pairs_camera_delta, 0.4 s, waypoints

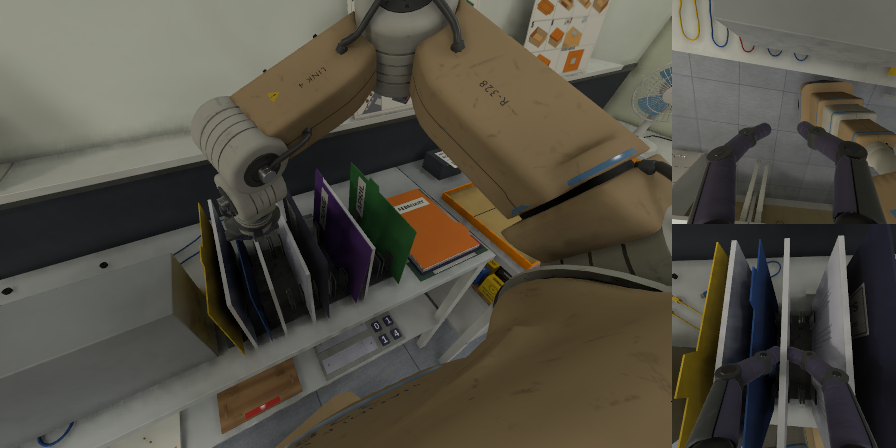R -174 22 534, -29 29 91, 90 -24 36, 1, tips 0 -9 144, 0 8 145. L -508 238 126, 0 70 72, 80 -43 42, 30, tips 0 24 146, 0 -23 147. Base. Head -37 46. Camera 605, 0 -69 -72

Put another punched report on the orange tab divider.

R: position x=+0 y=-17 z=-18 rotation rx=+0.2 ry=+1.1 rz=-1.1 grip=-1 thumb thumb_x=+0 thumb_y=+20 thumb_z=-11 index index_x=+0 index_y=-28 index_z=-17 | L: position x=+0 y=+0 z=+0 grip=+1 index index_x=+0 index_y=+0 index_z=+0 | base forward=+0 left=+0 turn_left=+0.0 | head pan=+0.1 tilt=-0.1
